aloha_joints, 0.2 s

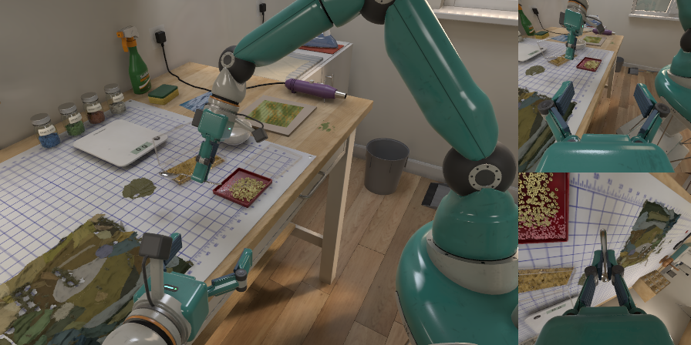R joints 29 20 94 20 45 -17, 536 -390 83, 44 33 -83, 35 79 50, 6. L joints -13 70 45 57 95 70, 531 -131 143, -49 -85 -18, -87 50 0, 96. Torso joints 529. Camera 523 221 527, -14 -79 -60, -98 21 -4
[-0.228, 1.219, 0.791, 0.990, 1.657, 1.214, 1.00, 0.509, 0.356, 1.635, 0.343, 0.780, -0.304, 0.07, 0.529]

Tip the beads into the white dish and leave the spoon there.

[-0.228, 1.220, 0.790, 0.990, 1.657, 1.214, 1.00, 0.632, 0.368, 1.616, 0.594, 0.797, -0.282, 0.00, 0.529]
